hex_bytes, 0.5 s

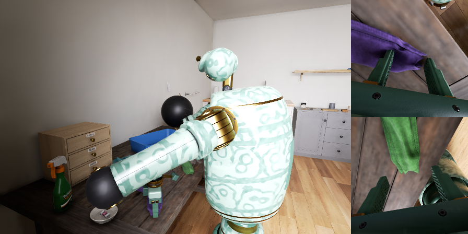R 86 450 1050, 2 100 0, 99 -2 16, 70. L -82 518 697, -1 100 9, 14 10 -99, 50. Base. Camera 539, 0 19 98, 100 0 0

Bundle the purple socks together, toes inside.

8008008008008008005D280380C8618008008008B6800800800
